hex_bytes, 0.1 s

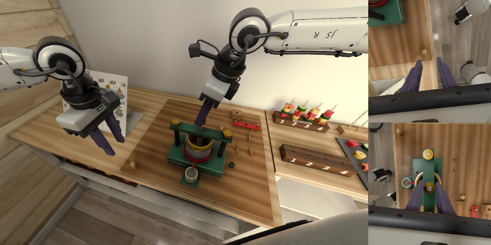R 55 305 323, -23 96 12, 45 -1 89, 29. L -215 346 246, 0 100 -1, -28 0 -96, 39. Base. Head -14 45. Camera 550, 0 71 71, 100 0 0

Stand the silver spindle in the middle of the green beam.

800800800800800800AC2800800800800800800B2A800800800800800
